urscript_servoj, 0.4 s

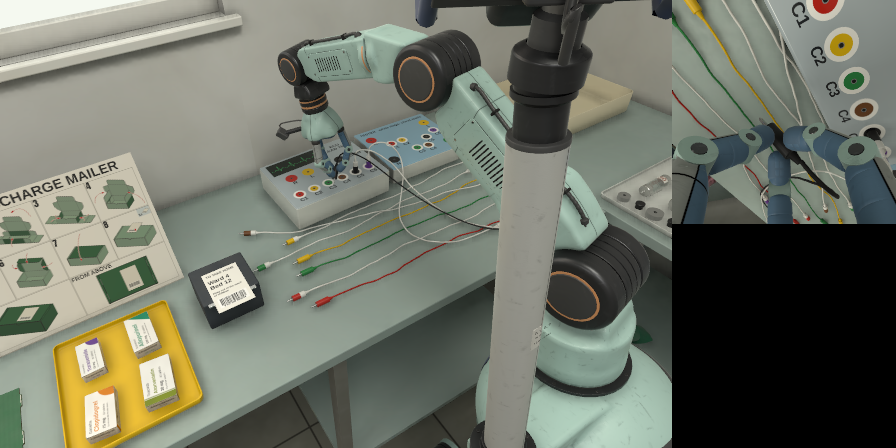R joints -11 40 60 -7 84 71, 558 86 163, -19 -13 -97, 53 -85 1, 11, tips 0 -17 147, 11 2 144, -12 2 144. Torso joints 269. Base. Camera -252 528 785, 67 -36 -65, -52 -85 -6
servoj([-0.1937, 0.7061, 1.0524, -0.1204, 1.4615, 1.2310])
rq_move(235)
set_thumb([0.000, -0.017, 0.147])
set_index([0.011, 0.002, 0.144])
set_middle([-0.012, 0.002, 0.144])
set_torso([0.269])
set_base([0.000, 0.000, 0.0000])

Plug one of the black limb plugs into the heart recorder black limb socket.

servoj([-0.2516, 0.8053, 0.9513, -0.5603, 1.3521, 1.5053])
rq_move(255)
set_thumb([0.000, -0.018, 0.147])
set_index([-0.003, 0.000, 0.137])
set_middle([0.003, 0.001, 0.138])
